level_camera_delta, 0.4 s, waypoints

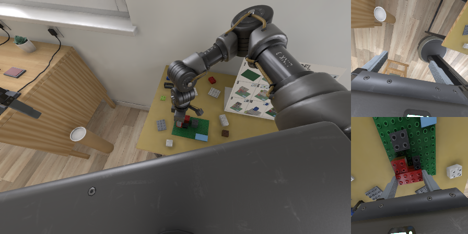R 26 577 290, -1 100 0, -21 0 -98, 63. L -466 307 176, 0 100 0, 99 -1 -12, 110. Camera 627, 0 89 46, 100 0 0

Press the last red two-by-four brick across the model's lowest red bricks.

R500503500500500500485 L500500500
